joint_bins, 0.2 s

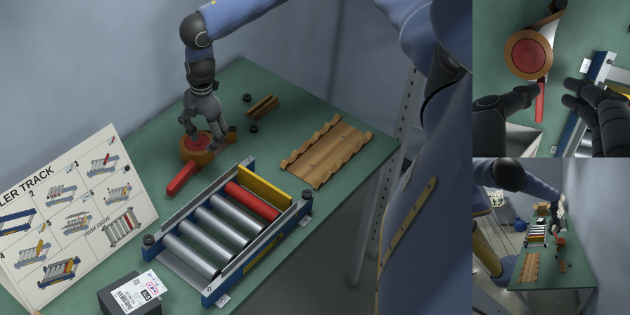R joints 89 67 -113 103 -67 -6 -37, 655 -530 134, 0 0 -100, -95 31 0, 35, tips 0 -29 176, 15 28 178, -15 28 178. Torso joints 879. Base. Camera 296 779 1460, 14 -68 -72, -98 -20 1

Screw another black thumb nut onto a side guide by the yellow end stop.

129 135 127 123 128 129 87 59 128 128 128 128 128 128 128 128 128 128 128 128 128
